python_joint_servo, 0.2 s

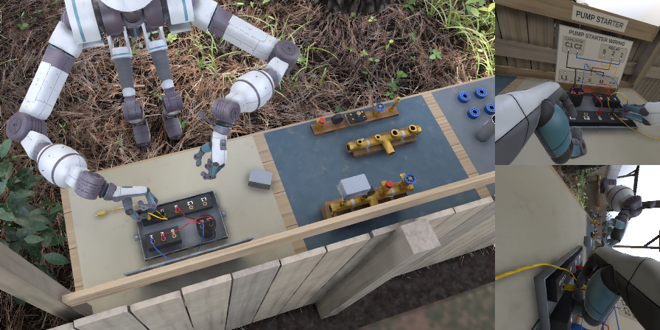R joints 93 41 -47 90 97 -53 -100, 906 -115 66, 75 30 -59, -35 93 3, 0, tips 25 43 133, 28 67 136, 9 56 79. L joints 100 54 -58 116 57 -57 85, 793 107 118, 12 -66 -75, -98 -17 0, 13, tips 24 -35 133, 26 -82 135, 9 -54 93. Torso joints 273. Base. Camera 1549 -33 1701, -41 18 -89, 29 96 6
right.servo_j([1.626, 0.718, -0.823, 1.574, 1.689, -0.926, -1.743])
right.gripper.move(0.000)
right.move_thumb(0.025, 0.043, 0.133)
right.move_index(0.028, 0.067, 0.136)
right.move_middle(0.009, 0.056, 0.079)
left.servo_j([1.740, 0.945, -1.010, 2.019, 0.990, -0.990, 1.475])
left.gripper.move(0.013)
left.move_thumb(0.024, -0.035, 0.133)
left.move_index(0.026, -0.082, 0.135)
left.move_middle(0.009, -0.054, 0.093)
torso.move(0.273)
base.move(0.000, 0.000, 0.000)

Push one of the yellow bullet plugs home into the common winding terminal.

right.servo_j([1.623, 0.718, -0.823, 1.571, 1.689, -0.925, -1.748])
right.move_thumb(0.028, 0.058, 0.126)
right.move_index(0.030, 0.053, 0.127)
left.servo_j([1.740, 0.944, -1.011, 2.017, 0.990, -0.990, 1.475])
